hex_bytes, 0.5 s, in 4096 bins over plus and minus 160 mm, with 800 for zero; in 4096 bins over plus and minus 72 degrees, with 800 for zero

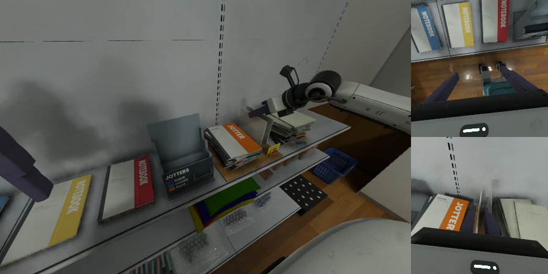R 212 270 537, -33 64 69, 89 -3 46, 22. L -270 153 68, 0 100 0, 88 0 47, 128. Base. Head -28 36. Camera 417, 0 59 81, 100 0 0

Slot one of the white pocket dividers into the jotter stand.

7D67FF82F800800800FF7800800800800800800000800800800800800
